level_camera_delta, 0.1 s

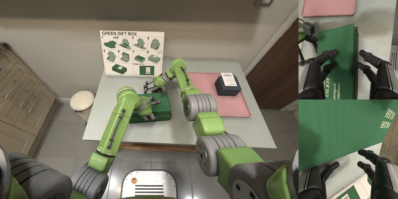R 3 718 517, -61 79 -6, -79 -61 -8, 49, tips 18 -32 147, 18 32 146, -18 32 147, -18 -33 147. L 19 656 349, 40 88 27, 9 25 -96, 53, tips 19 35 147, 18 -34 146, -18 -38 147, -18 31 147. Base. Head 0 57. Camera 770, 0 84 54, 100 0 0

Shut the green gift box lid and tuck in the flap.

R500500500500500500501t500500500i500500500m500500500r500500500 L500509495490500499501i500500500m500511499r500503500 B500500500
